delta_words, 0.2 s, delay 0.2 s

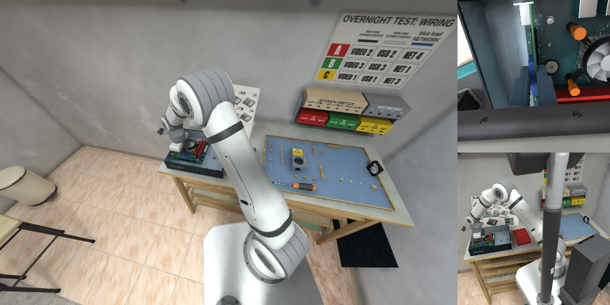R -233 623 506, 0 100 0, 21 0 98, 8. Base. Camera 1536, 0 76 65, 100 0 0

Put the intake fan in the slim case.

R right 1 up 2 away 1 tipaway 0 open 15 B500500500
